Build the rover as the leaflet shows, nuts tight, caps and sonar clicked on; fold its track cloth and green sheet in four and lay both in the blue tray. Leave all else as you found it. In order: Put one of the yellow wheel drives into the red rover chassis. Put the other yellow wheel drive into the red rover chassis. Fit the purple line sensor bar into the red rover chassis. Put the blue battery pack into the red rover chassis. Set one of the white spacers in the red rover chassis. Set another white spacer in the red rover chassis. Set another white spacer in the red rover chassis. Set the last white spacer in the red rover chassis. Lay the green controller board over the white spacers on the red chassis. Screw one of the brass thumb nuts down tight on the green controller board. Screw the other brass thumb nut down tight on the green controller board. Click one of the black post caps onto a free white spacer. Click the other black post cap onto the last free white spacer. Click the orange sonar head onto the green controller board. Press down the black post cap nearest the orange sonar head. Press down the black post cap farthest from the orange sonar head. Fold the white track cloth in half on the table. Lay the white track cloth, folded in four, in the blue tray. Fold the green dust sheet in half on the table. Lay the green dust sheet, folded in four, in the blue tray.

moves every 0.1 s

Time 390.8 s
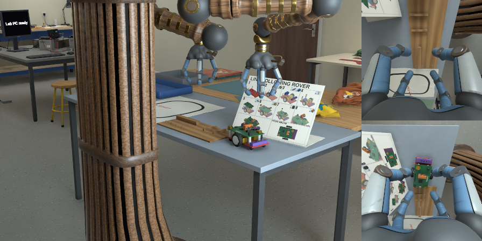C515 R586604748500600500400500509080t500450679i550500679m500549679r450500679e621506655 L522604825500600501491501400079t500549679i550500679m500450679r451500679e532542722

hold
hold
R498500501
hold
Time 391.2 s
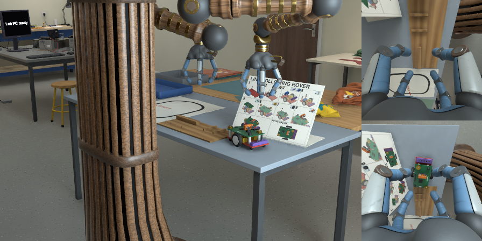C515 R586604749500600500400500509080t500450679i550500679m500549679r450500679e622506655 L522604825500600501491501400079t500549679i550500679m500450679r451500679e532542722

hold
L498500501
hold
hold
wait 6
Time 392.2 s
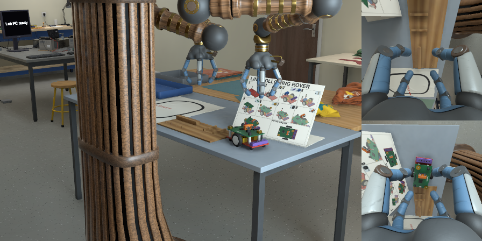C515 R586604749500600500400500509080t500450679i550500679m500549679r450500679e622506655 L522605825500600501491501400079t500549679i550500679m500450679r451500679e532542722

hold
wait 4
B501505500
B502512500
L498500502499500500500 B502519500
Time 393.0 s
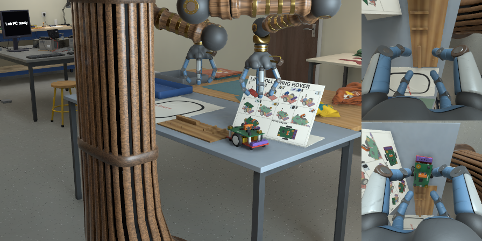C515 R585605751500600500400500509080t500450679i550500679m500549679r450500679e620506657 L521604828500600501491501400079t500549679i550500679m500450679r451500679e531542724

B503525500
B504532500
B505538500
B505544500
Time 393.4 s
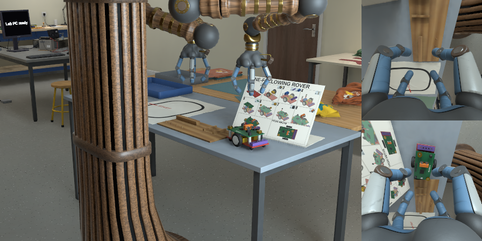C515 R576604764500600500400500509080t500450679i550500679m500549679r450500679e613506669 L512605841500600500491500400079t500549679i550500679m500450679r451500679e524542737

B506548500
B507553500
B507558501
B507562501
